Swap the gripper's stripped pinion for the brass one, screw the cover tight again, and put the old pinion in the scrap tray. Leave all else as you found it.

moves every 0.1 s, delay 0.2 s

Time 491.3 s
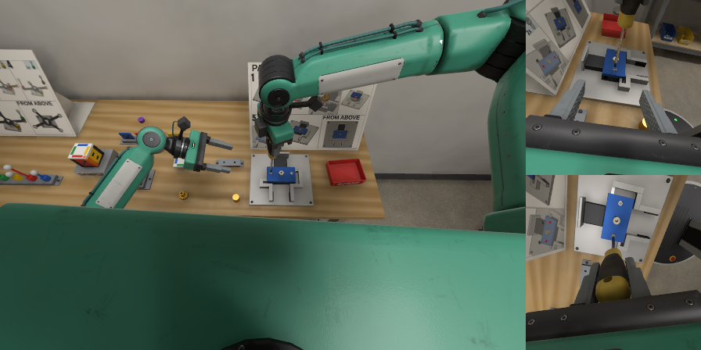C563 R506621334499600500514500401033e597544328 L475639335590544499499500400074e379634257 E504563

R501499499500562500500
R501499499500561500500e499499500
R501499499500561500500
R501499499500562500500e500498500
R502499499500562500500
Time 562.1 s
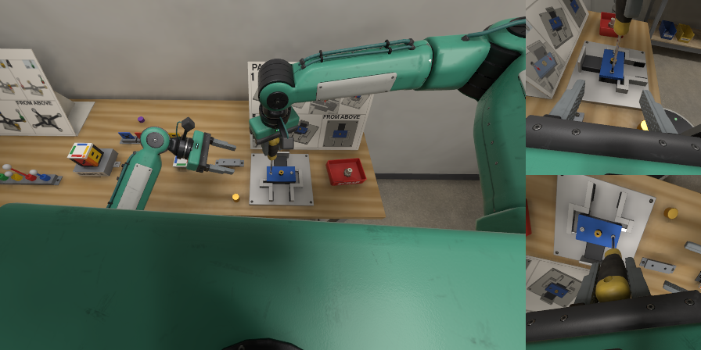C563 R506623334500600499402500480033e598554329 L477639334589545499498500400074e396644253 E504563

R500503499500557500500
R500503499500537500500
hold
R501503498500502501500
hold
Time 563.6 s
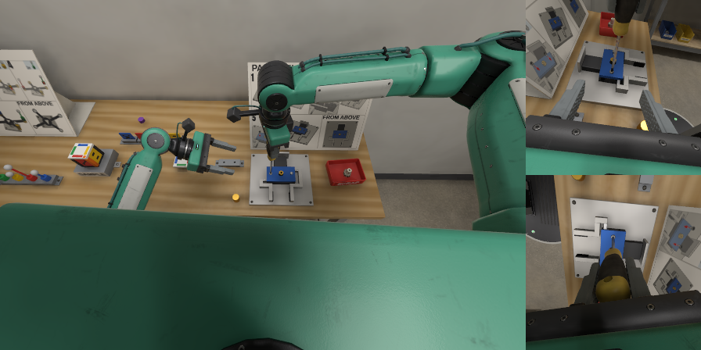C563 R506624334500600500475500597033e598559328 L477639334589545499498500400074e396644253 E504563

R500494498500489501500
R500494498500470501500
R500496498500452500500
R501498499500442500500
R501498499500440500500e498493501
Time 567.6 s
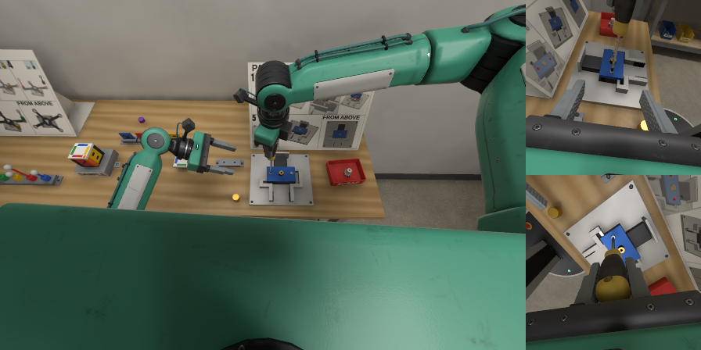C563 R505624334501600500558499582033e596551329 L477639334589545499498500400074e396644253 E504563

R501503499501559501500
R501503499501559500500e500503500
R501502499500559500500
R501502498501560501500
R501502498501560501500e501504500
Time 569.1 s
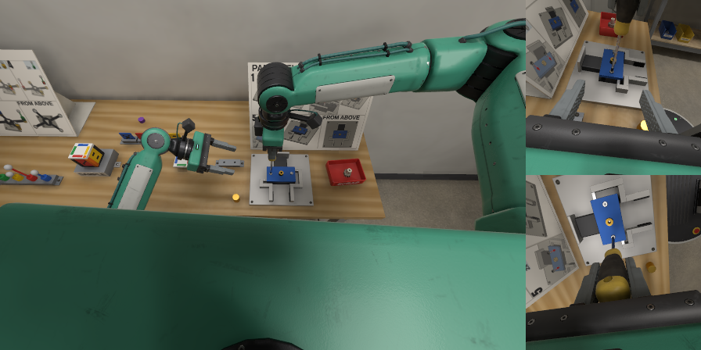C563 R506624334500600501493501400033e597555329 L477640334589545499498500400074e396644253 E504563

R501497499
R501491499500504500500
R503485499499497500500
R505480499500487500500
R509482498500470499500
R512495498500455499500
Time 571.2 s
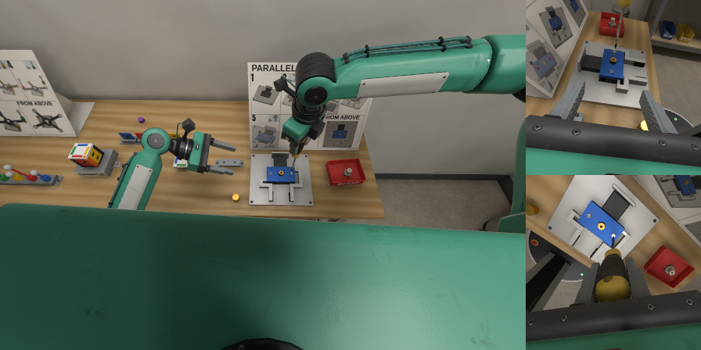C563 R524620334500600500560500580033e615550320 L477639334589545499498500400074e396644253 E504563

hold
hold
hold
R499499499
hold
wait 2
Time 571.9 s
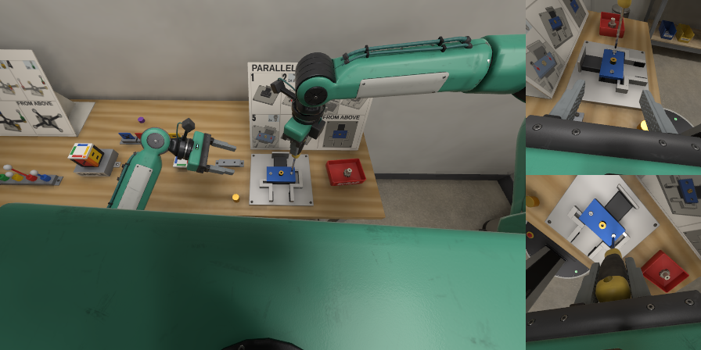C563 R523620334500600500559500581033e614550320 L477639334589545499498500400074e396644253 E504563

R502501499500492501500
R504502498501485502500
R504503498501483502500
R502504498500484501500
R500506499500489500500
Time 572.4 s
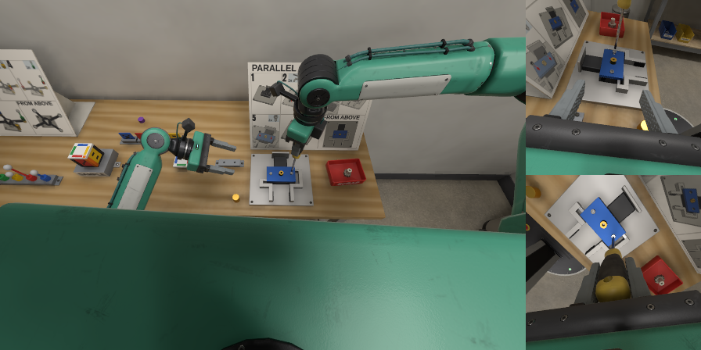C563 R524621333498600501545500589033e616551319 L477639334589545499498500400074e395644253 E504563

R500507499500500500500
R500505499500524500500
R500503499500547500500e499504501
R501503499499558501500
R501503499499560501500
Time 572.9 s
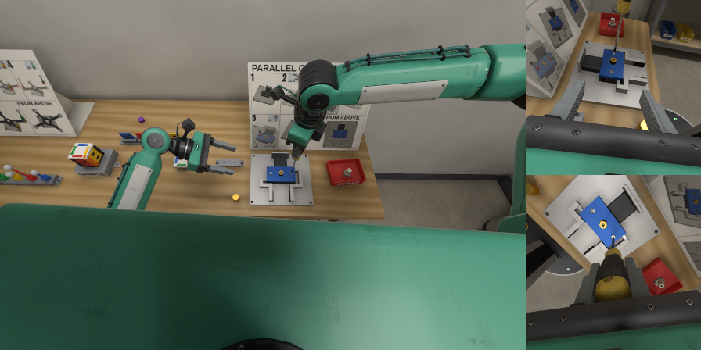C563 R524623334499600501565500576033e616553320 L477639334589545499498500400074e396644253 E504563

R501502499499561501500e502504499
R501502498499561501500
R500502498500561500500
R500502498499561500500
R500502499499560501500e499505500
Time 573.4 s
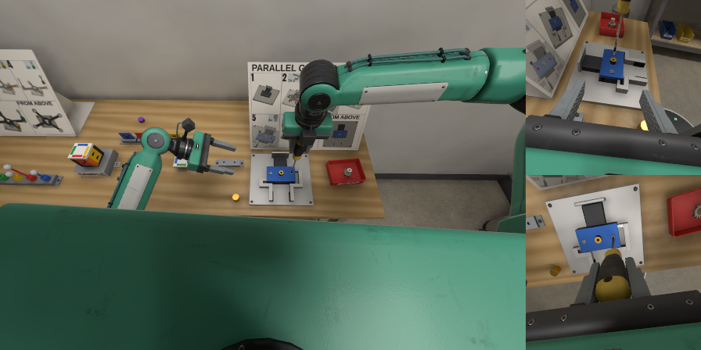C563 R525623334498600501597502478033e617555319 L477639334589545499498500400074e396644253 E504563

R501502498499560501500
R500502498499561501500
R500502498499561501500
R500502499499561500500
R500502498499561500500e499506500
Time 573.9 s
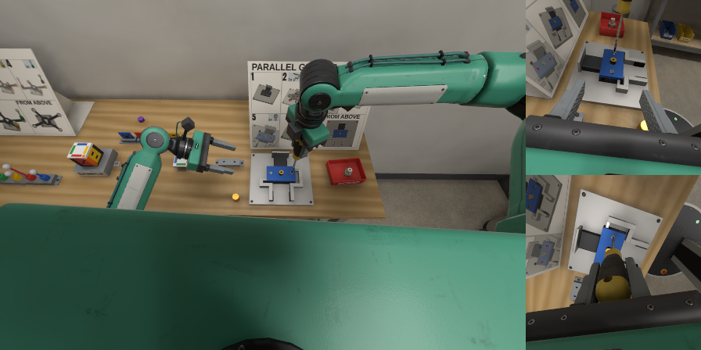C563 R525623333498600501525502403033e617558319 L477639334589545499498500400074e395644253 E504563

R500502499499560501500
R500502498499561501500
R500502499499561501500e500508499
R499502499499561501500
R499502499499561500500
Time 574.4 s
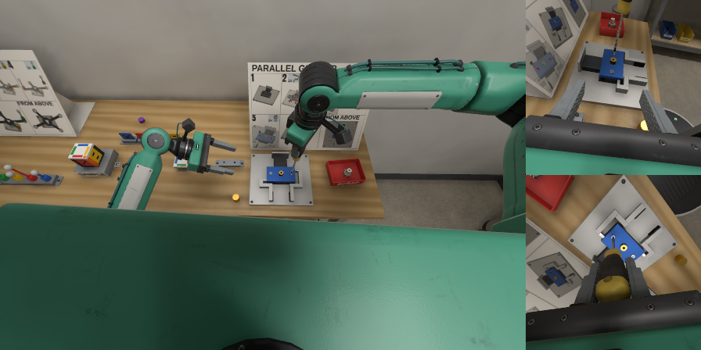C563 R525624333498600501425499433033e617562318 L477640334589545499498500400074e396644253 E504563

R499502499500560500500e500508500
R500502499500560501500
R500502499500561501500e500508499
R500502499499561501500
R500502500499561501500
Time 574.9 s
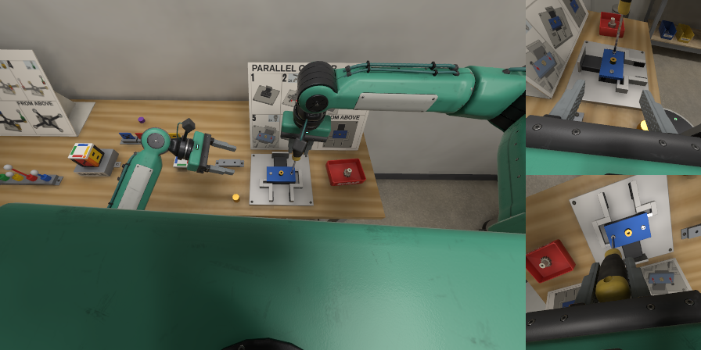C563 R524624333499600501407499535033e617565318 L477639334589545499498500400074e396644253 E504563

R500502499500561501500e501509498
R500501499500557501500
R501498499500536501500
R501495499500510501500
R500494499500478500500
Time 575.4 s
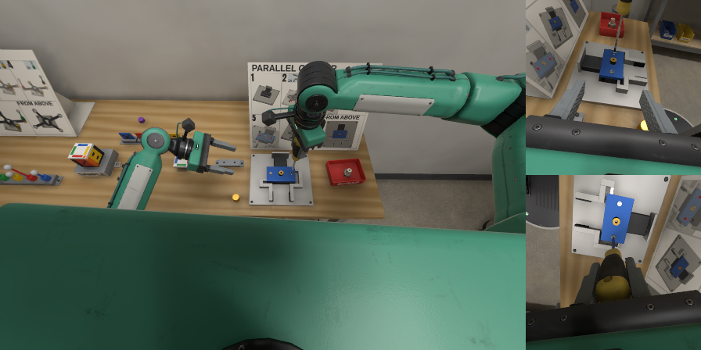C563 R524624333499600501475499597033e617569317 L477639334589545499498500400074e396644253 E504563

R500496498501453499500e499492502
R500499498501441499500e500490502
R500499498501439500500
R500499499500439500500
R500499499500438499500e499492502
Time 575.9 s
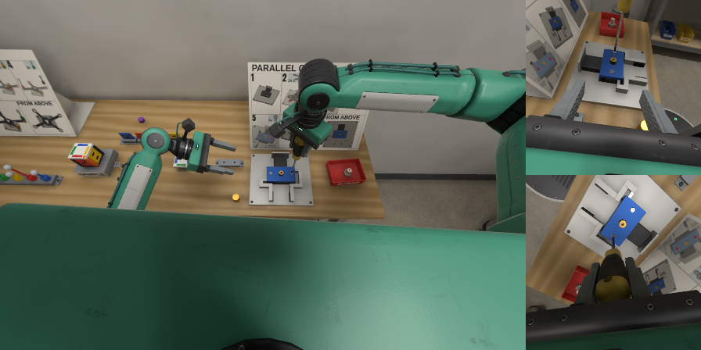C563 R524622333498600501415498553033e617566318 L477639334589545499498500400074e396644253 E504563

R500499499501438499500
R501499499501438499500
R501499499501439500500
R501499499501439500500e501492500
R501499499501439499500
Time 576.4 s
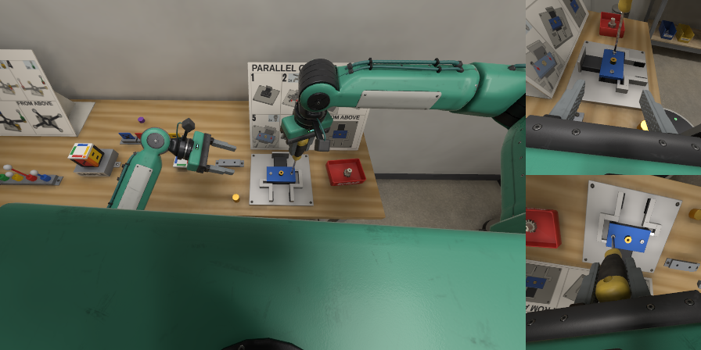C563 R525622333498600501416499446033e617563318 L477639334589545499498500400074e396644253 E504563

R501499499501438499500
R500499499501438499500
R500498499501439499500
R500499499501438499500e500494501
R500499499500438500500
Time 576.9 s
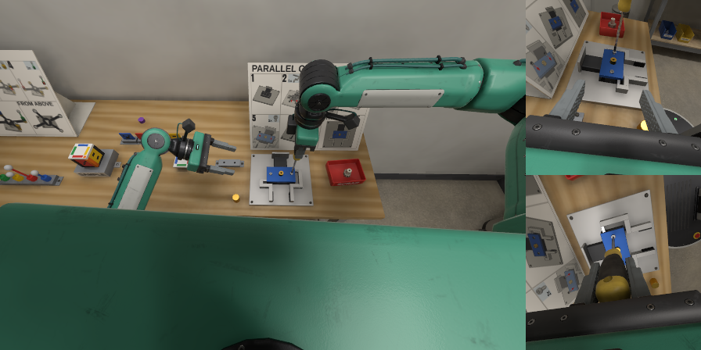C563 R525623333499600501511501401033e617560318 L477640334589545499498500400074e396644252 E504563

R500499499500438500500
R501499499501438500500e500493500
R501499500501439500500
R500499500501438499500
R500499499501439499500
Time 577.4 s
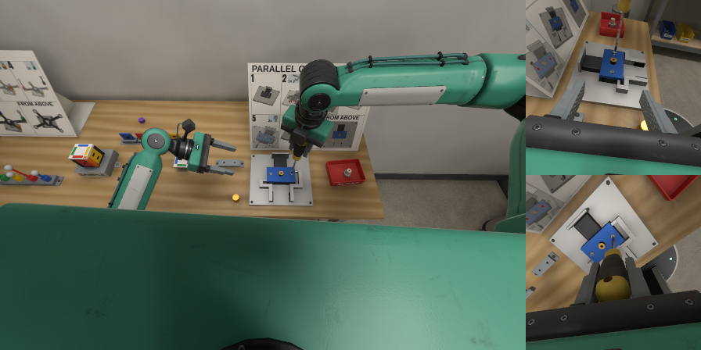C563 R525623333498600501595502468033e617557318 L477640334589545499498501400074e396644252 E504563

R500499499501442500500
R500499499501463500500
hold
R500499499500498500500
hold
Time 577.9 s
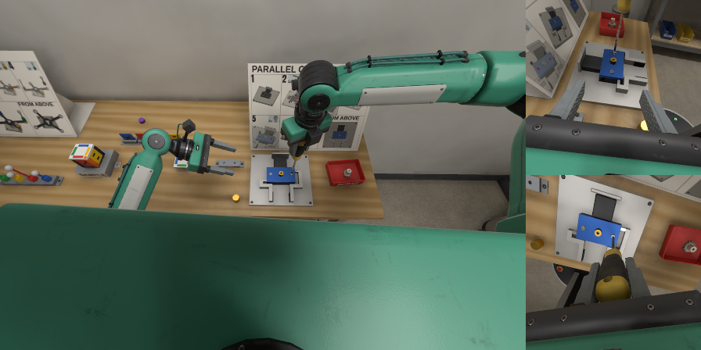C563 R525623333498600501590501543033e617556319 L477640334589545499498500400074e396644252 E504563

hold
R500503499
R500506499500503500500
R500505498500522500500e498502501
R500503498500544500500e501504500
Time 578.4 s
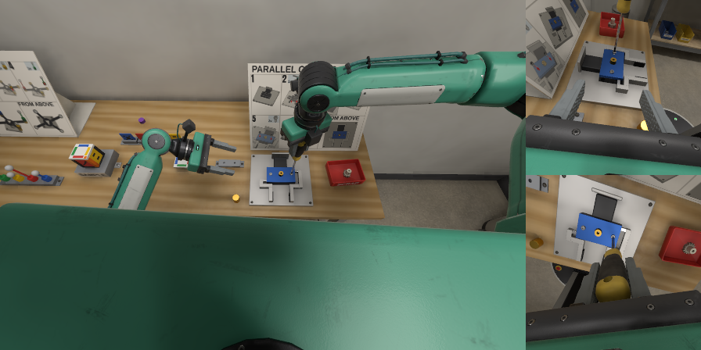C563 R524624334498600501591501542033e616557319 L477640334589545499498500400074e396644252 E504563

R501503499499555501500
R501503499499557501500e501507499
R501503498500557501500
R500503498500557501500
R500503499499558501500e501507499
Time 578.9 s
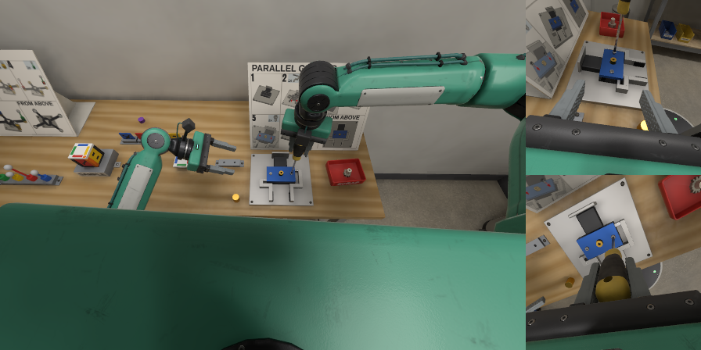C563 R525623333498600501589502454033e617557319 L477639334589545499498500400074e396644253 E504563

R500503499499557501500
R500503499499557501500
R500503498499558501500
R500503499499557501500e500508499
R499503498499557501500
